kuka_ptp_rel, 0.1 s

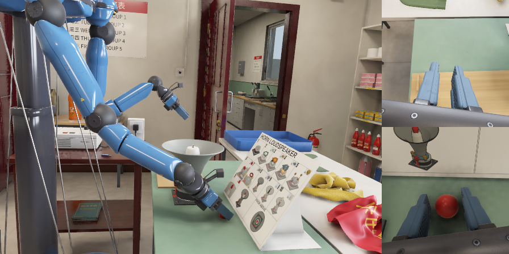R joints 1 23 43 44 -30 120, 678 -144 19, 65 34 -68, 47 -88 0, 48. L joints 25 -12 135 10 -79 160, 461 351 276, 70 14 -70, 9 -99 -11, 22. Torso joints 747. Base. Camera 641 -1115 493, -10 98 -18, 99 11 5

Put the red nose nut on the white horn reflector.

R: PTP_REL {A1 -0.04, A2 0.19, A3 -0.35, A4 0.16, A5 0.14, A6 -0.17}
R: GRIP(20.0)
